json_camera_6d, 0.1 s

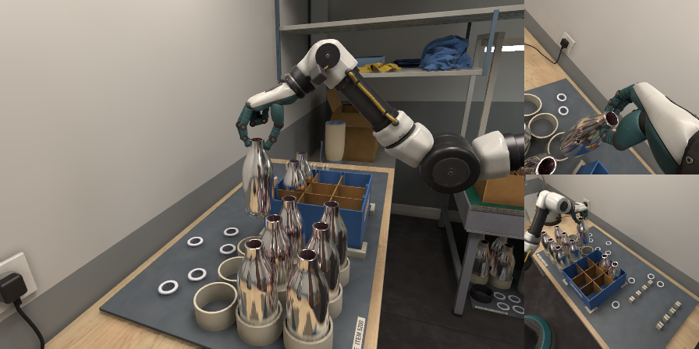R -11 -73 703, -19 91 37, -98 -19 -3, 28, tips 15 24 124, 24 67 125, 6 66 125, -10 43 56, -22 42 51. Base. Camera 1409, -5 -93 -36
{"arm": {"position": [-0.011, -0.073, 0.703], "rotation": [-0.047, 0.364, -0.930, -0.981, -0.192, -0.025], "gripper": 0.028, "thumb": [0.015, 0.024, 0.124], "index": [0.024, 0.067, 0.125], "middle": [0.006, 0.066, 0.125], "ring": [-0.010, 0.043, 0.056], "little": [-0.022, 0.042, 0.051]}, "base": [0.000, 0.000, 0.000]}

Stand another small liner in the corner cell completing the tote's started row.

{"arm": {"position": [0.016, -0.104, 0.744], "rotation": [-0.047, 0.364, -0.930, -0.982, -0.189, -0.024], "gripper": 0.013, "thumb": [0.016, 0.042, 0.119], "index": [0.023, 0.059, 0.123], "middle": [0.006, 0.058, 0.122], "ring": [-0.010, 0.042, 0.056], "little": [-0.021, 0.042, 0.051]}, "base": [0.000, 0.000, 0.000]}
